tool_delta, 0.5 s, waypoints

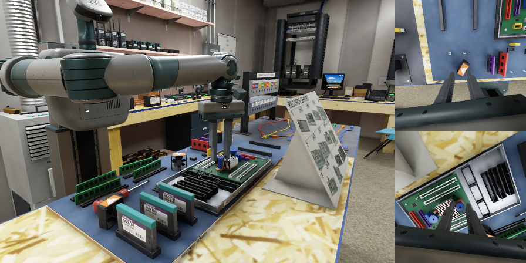R 70 245 673, 0 100 0, -94 0 -33, 31. L 98 208 1055, 0 100 0, -50 0 -87, 32. Camera 325, 0 24 97, 100 0 0

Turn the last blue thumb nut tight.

R500500503500500360500 L500500500500500500500
